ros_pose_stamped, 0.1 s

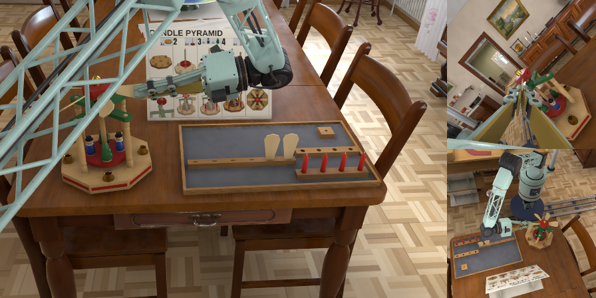R 674 -274 1008, -2 98 -18, 58 -14 -80, 1. Base. Camera -358 -345 1544, 82 -11 -57, -11 -99 4
pose: {position: {x: 0.6742, y: -0.2742, z: 1.0083}, orientation: {x: -0.730, y: -0.240, z: -0.191, w: 0.611}}
gripper: {position: 0.0014}
base: {forward: 0.0000, left: 0.0000, turn_left: 0.000}

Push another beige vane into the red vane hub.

pose: {position: {x: 0.6749, y: -0.2678, z: 1.0083}, orientation: {x: -0.729, y: -0.244, z: -0.188, w: 0.611}}
gripper: {position: 0.0000}
